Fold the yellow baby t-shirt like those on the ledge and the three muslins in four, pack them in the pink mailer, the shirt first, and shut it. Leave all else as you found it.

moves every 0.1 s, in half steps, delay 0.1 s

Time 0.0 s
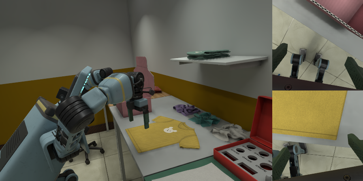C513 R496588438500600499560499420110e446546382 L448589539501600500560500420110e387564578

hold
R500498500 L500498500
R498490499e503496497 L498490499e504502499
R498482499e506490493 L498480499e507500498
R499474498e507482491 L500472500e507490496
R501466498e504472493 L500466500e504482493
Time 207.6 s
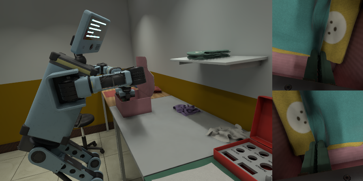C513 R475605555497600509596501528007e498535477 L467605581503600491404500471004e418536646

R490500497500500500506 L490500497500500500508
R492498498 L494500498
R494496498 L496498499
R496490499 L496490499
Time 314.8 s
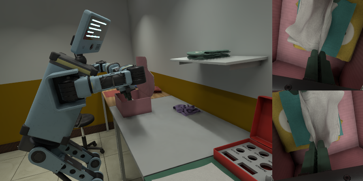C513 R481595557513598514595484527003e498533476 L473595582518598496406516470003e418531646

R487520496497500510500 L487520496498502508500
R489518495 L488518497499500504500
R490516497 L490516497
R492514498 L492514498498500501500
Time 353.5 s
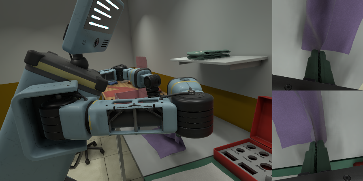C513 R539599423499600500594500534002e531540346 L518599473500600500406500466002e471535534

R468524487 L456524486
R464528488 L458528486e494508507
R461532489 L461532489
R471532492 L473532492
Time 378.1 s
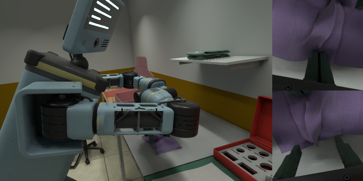C513 R506609441506600502531500405065e529551367 L530613448493600498470500595002e487544509

hold
hold
hold
R500500500500500500495 L500500500500500500510
hold
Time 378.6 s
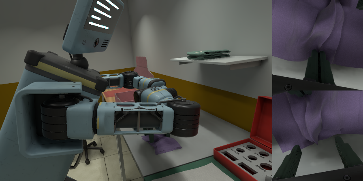C513 R506608440506600502531500405065e530551367 L530613448493600498470500595002e487544509

hold
hold
R500500500500500500497 L500500500500500500512
R500498500 L500498500
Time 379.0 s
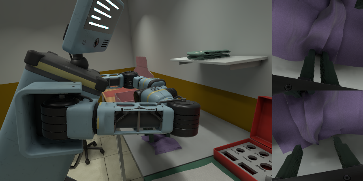C513 R506608441506600502531500405057e530551367 L530613448494600498470500595019e487544509

R500494500500500500496 L500492500500500500510
R500492500 L500488500
R501490498500500500495 L500480500500500500507
R501488498 L500472500
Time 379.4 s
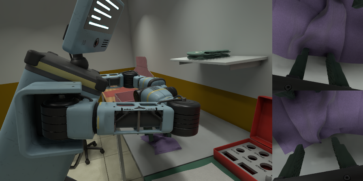C513 R506607440506600502531500405048e530550367 L530611448493600498470500595040e487544510

R501490498500498500497 L501472502500496500503
R501494498500492500500 L505480505500490500500
R501496496500484500500 L508488508500486500500
R504494493499480502500 L509492511500482500500
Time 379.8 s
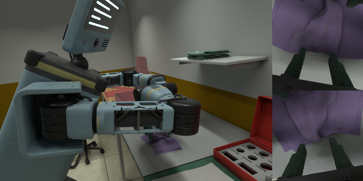C513 R507605440506600502534500406045e530549366 L531606449494600498465500594044e487541510

R505494489499478502500 L508494515500478500500
R505492489500476500500 L508492517500476500500e498490508
R508492488500474500500e503488482 L508492517501474498500
R510492486499472502500e503486480 L507492519502472499500
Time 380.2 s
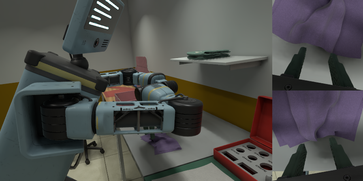C513 R508604438505600503550500414045e530548363 L533604452494600497450500587044e486540512

R511492484499470502500 L506492522502470499500
R513492485500468500500 L504492522500468500500
R517492484500466500500 L504492522501466498500
R517494484499464502500 L502494523502464499500
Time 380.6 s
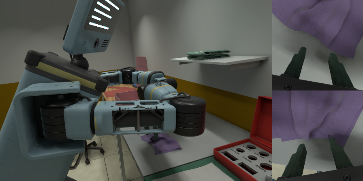C513 R510602435503600504569500427045e531546359 L534602456496600496431500573044e485538515

R519496483499464502500 L499496525502464499500
R523496484500464500500 L497496524500464500500
R527498485500464500500 L495498524500464500500e488490520
R527498485498462499500 L492498521502462501500
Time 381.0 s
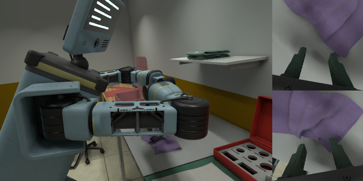C513 R515601431501600504586501449045e531545354 L534601462498600496414500552044e482538519

R529500485498462499500 L491500518502462499500
R530502488500462500500e499490487 L489502518502464499500
R532502490500464500500 L487502517502464501500
R534502491498464499500 L485502517502464501500
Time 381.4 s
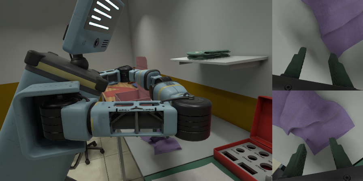C513 R521601428500600503597501475045e531544350 L532601466499600497403500526044e480537523

R533504495498464499500 L486504515502464501500
R532504496500466500500 L485504510502466501500
R532504496500468500500 L485504508502468501500
R532504498500468500500 L484504506502468501500e493494509
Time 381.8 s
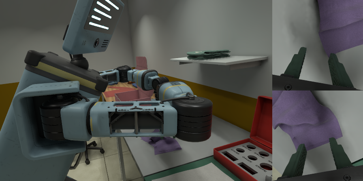C513 R528602427499600502600501500045e531543349 L528602468500600498400500500044e478537526

R529506500498470499500 L484504504502470501500
R527506501498472499500 L485504502502474501500
R524506503501476498500 L487506503500476500500
R524504505501478498500 L489506501500476500500
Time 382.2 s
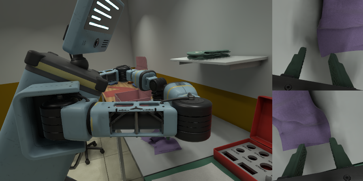C513 R535603427499600500597501522045e531544349 L525603469500600500402500478044e476536528

R522504504500480500500 L490506499502480501500
R517504505500482500500 L490504499502484501500
R512504503501488498500 L494504500500488500500
L498502499
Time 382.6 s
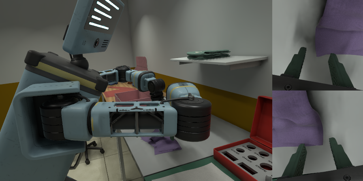C513 R539604428499600500593501536045e531544351 L523604469500600500407500464044e475537529

hold
hold
hold
R501510498500506500497 L498508501500496500500
R502520494499512502496e500502500 L496520505500492500497
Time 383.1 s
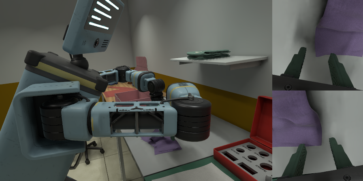C513 R539604428499600500593500537045e531544351 L523604469500600500407500463044e475537529

R502530492499518502500 L495530505500490500500
R504532493500520500500 L496534505500488500500
R502534492500518500500 L496532505500490500500
R502530492498512499500 L497528503500492500500e500508500
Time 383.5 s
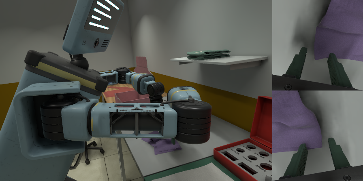C513 R539610427499600500597501526041e531546350 L522610470500600500410500457041e475540530

R501522496 L499522502
R500516500 L499516502
R500510500 L500510500
R500506500 L500506500
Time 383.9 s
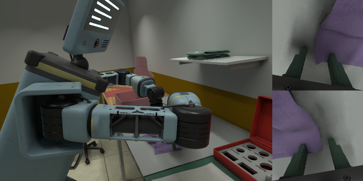C513 R540615426499600500598501520041e530549350 L521615471500600500411500453041e475542530

R500504500
hold
R500504500500500500496 L500504500500500500495
hold
hold
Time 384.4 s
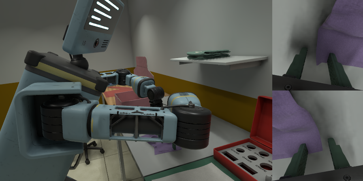C513 R540615426499600500598501520037e530549350 L521615471500600500411500454036e475542530

hold
R500504500500500500496 L500504500500500500496
hold
R502504501500500500495 L500504500500500500496
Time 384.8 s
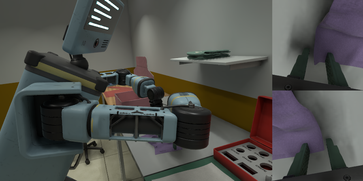C513 R540615426499600500598501520033e530549350 L521615470500600500411500453032e475542530

hold
R502504501501500498494 L502504501502500501496
hold
hold
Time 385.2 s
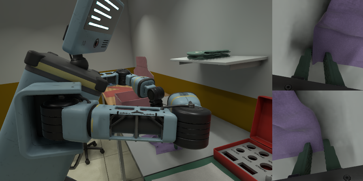C513 R540615426499600500598501520022e530549350 L522615470499600500412500453024e475542530

L499504502
R501504498500500500497 L499504502500500500494
hold
hold
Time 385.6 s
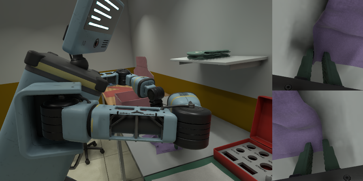C513 R540615426499600500598501520020e530549350 L521615471499600500412500453018e475542530

L500504500
hold
hold
R500504500500500500495 L500504500500502500497
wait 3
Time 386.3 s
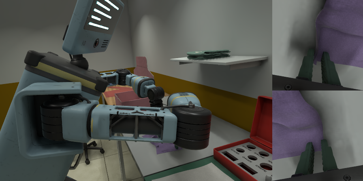C513 R540615426499600500598500520015e530549349 L521615470499600500411499454015e475542530

R502504499500500500495 L500504500500500500495
hold
hold
hold
R500504500500500500495 L500504500500500500494
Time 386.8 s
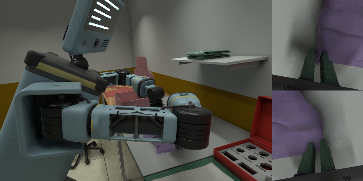C513 R540615426499600501598500520010e530549349 L521615471500600500411500454011e475542530

R500504500500500500495 L500504500500500500494
hold
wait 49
R498498499
R498494499499500502512
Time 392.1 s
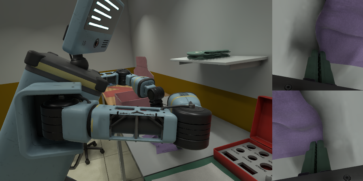C513 R540615426500600501598500520002e530549349 L522615471500600500411500454002e475542530

R500490500499500504500
R502490501499500504528
R506492502499500504500
R508494502499498504516
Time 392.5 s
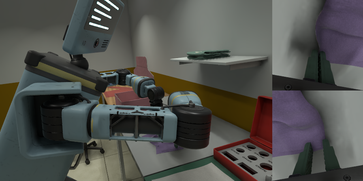C513 R540613426498600500598502520028e530549350 L522615471500600500411500454002e475542530

R508498502498498506500
R508502500498498506500
R506502502499498504500
hold
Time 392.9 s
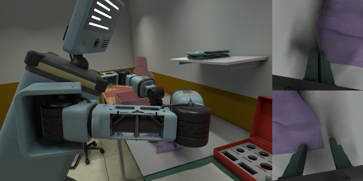C513 R541613426494600499597506521044e530549351 L522615471500600500411500454002e475542530

R500500500
hold
R500502500500500500497
R498508499501504498500
R496514499501508496500
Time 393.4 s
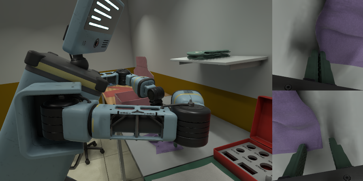C513 R542613426493600499597507522041e530549351 L522615471500600500411500454002e475542530

R496514499501506496500
R498510499
R500506500
R500506500498500499497
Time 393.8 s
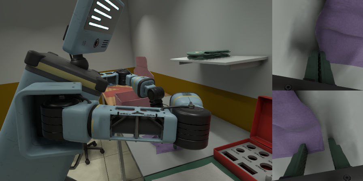C513 R541615426496600500598504518040e530550350 L522615471500600500411500454002e475542530

R500506500500500500494
hold
hold
R498504499499498502495
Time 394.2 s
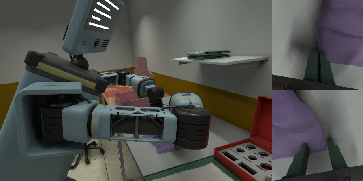C513 R541615426497600500598503518035e530550350 L522615471500600500411500454002e475542530

hold
hold
R500504500499500502494
hold
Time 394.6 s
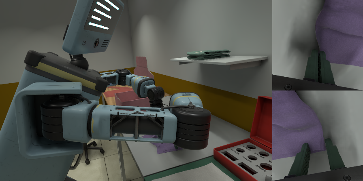C513 R541615426496600499598504519030e530550351 L522615471500600500411500454002e475542530

hold
hold
R498504499500500500496
hold
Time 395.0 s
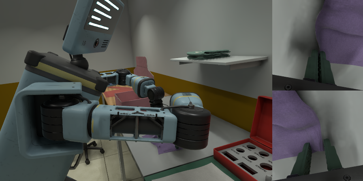C513 R541615426496600499598504519021e530550351 L522615471500600500411500454002e475542530

R501506498
hold
R501504498500500500495
hold
hold
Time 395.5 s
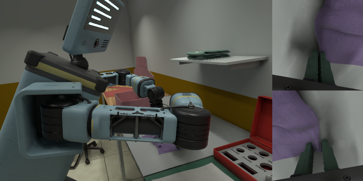C513 R541615426496600500598504519017e530550350 L522615471500600500411500454002e475542530

hold
R500506500498500499496
hold
hold
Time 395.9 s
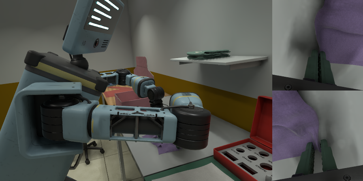C513 R541615426496600499598504519014e530550351 L522615471500600500411500454002e475542530

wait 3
R500506500500500500493
R500506500500500500493
R501506498500500500494
hold
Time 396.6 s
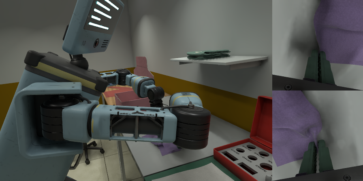C513 R541615426496600499598504518005e530550351 L522615471500600500411500454002e475542530

hold
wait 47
R497498497500498500500 L498496501500502500500
R493488496500494500500 L494486500500504500500
R489476495500492500495e502480494 L492476500500504500500
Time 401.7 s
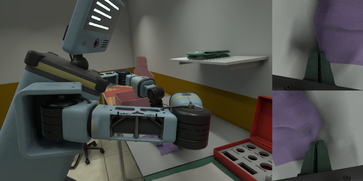C513 R541615426496600499598504519003e530550350 L521615471500600500411500454002e475542530

R485466494501492498500 L488468499500506500500
R481462493501490498500 L484464500500508500500
R476460489501490498500 L480460498500508500500
R466456486501492498500 L474456497500508500500
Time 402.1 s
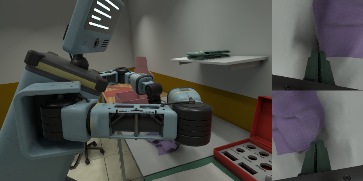C513 R538609424497600499597503525002e530546348 L519609471500600500409500458002e473539532

R459450482 L470452496500510500500
R451448482 L462448494500512500500e486466513
R446448479500500500500 L458448493502512501500
R443452480 L457452492502512501500
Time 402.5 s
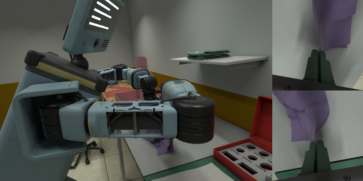C513 R529598421499600500596501528002e530541344 L512598469500600500406500465002e471533534

R445456481500500500500e497474489 L455458490499510502500
R452462485e498474493 L458464488499506502500
R458468488e498478491 L461468489
R461474489 L463472490500500500500
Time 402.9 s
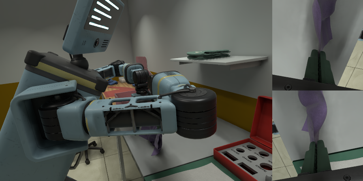C513 R518588417499600500596500528002e530536340 L503589467500600500404500472002e468528536

R467476491 L467476491
R474484491 L471484492
R481488495 L479488494
R488494497 L487494496
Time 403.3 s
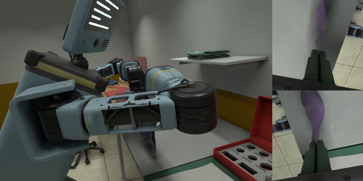C513 R511583415499600500596501528002e529533339 L496583465500600500404500472002e467524537

hold
hold
hold
hold
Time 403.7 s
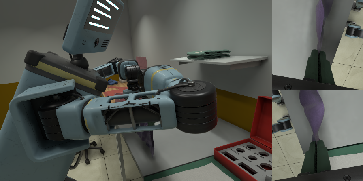C513 R509583414499600500596501528002e529532339 L494583465500600500404500472002e466524537

hold
hold
hold
hold
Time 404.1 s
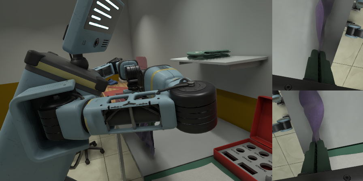C513 R509583414499600500596501528002e529532339 L494583465500600500404500472002e466524537

hold
hold
hold
hold
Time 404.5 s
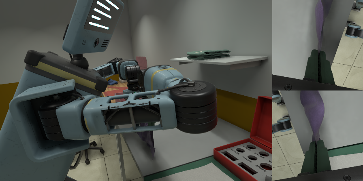C513 R509583414499600500596501528002e529532339 L494583465500600500404500472002e466524537

hold
hold
R502504501 L502504501
R506508502499500502500 L506508502499500502500
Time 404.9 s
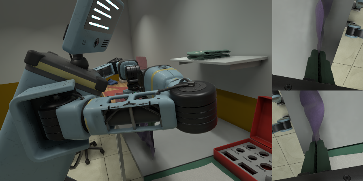C513 R509583414499600500596501528002e529532339 L494583465500600500404500472002e466524537

R508512502 L510514503499500504500
R512516503499500504500 L511516505499500504500
R515518504499500504500 L513518506499500504500
R518520503499500504500 L517520505499500504500
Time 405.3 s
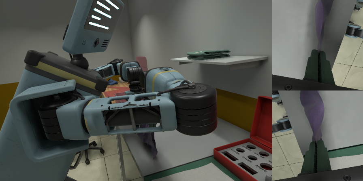C513 R511585415497600500596503528002e529534340 L496585465498600499404498472002e467526537

R522524504498500506500 L521524506498500506500
R528528506498500506500 L527526508498500506500
R533530509498500506500 L530528511498500508500
R535530510498500508500 L534530512498500508500e511516491
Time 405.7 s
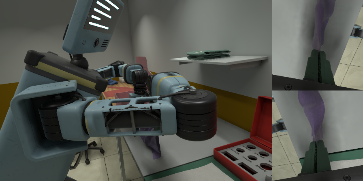C513 R515590416493600498596507528002e530538340 L500590467494600498404494471002e468530536

R537532510498500508500 L537532510498500508500e510516493
R536532512498500508500 L537532510496500507500e511518491
R536534512498500508500 L537534510498500508500
R539532511498500508500 L539532511498500508500
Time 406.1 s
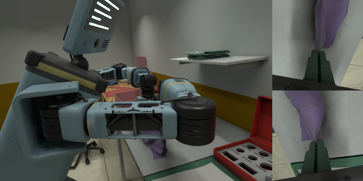C513 R523597418487599496595514528002e530542343 L508597469487599496405487472002e471534534

R537534510498500508500 L537534510498500508500
R534532512498500506500e502510521 L535532510498500506500
R533532509498500506500 L531532509498500506500
R529532508498500506500 L529532508498500506500
